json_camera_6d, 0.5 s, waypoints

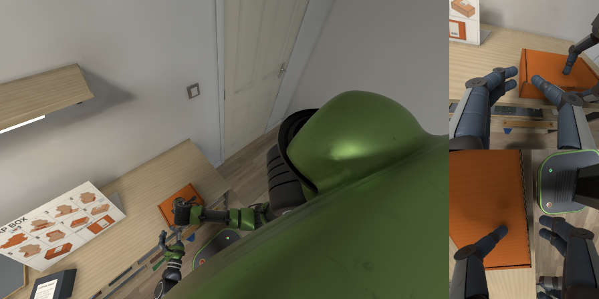R -218 349 840, 0 57 82, 63 64 -44, 49, tips 0 -35 145, 12 32 147, -12 31 146. L -288 418 764, -54 -45 72, 80 -54 26, 21, tips 0 20 145, 12 -19 147, -12 -19 146. Base. Camera 1778, 0 -57 -82
{"right": {"position": [-0.218, 0.349, 0.840], "rotation": [0.777, -0.517, 0.359, 0.629, 0.641, -0.440], "gripper": 0.049, "thumb": [0.000, -0.035, 0.145], "index": [0.012, 0.032, 0.147], "middle": [-0.012, 0.031, 0.146]}, "left": {"position": [-0.288, 0.418, 0.764], "rotation": [-0.269, -0.713, -0.647, 0.801, -0.539, 0.261], "gripper": 0.021, "thumb": [0.000, 0.020, 0.145], "index": [0.012, -0.019, 0.147], "middle": [-0.012, -0.019, 0.146]}, "base": [0.000, 0.000, 0.000]}

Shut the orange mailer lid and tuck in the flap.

{"right": {"position": [-0.215, 0.341, 0.829], "rotation": [0.807, -0.473, 0.354, 0.591, 0.652, -0.475], "gripper": 0.038, "thumb": [0.000, -0.029, 0.145], "index": [0.012, 0.027, 0.147], "middle": [-0.012, 0.027, 0.146]}, "left": {"position": [-0.316, 0.407, 0.772], "rotation": [-0.110, -0.725, -0.680, 0.805, -0.466, 0.367], "gripper": 0.027, "thumb": [0.000, 0.023, 0.145], "index": [0.012, -0.022, 0.147], "middle": [-0.012, -0.022, 0.146]}, "base": [0.000, 0.000, 0.000]}
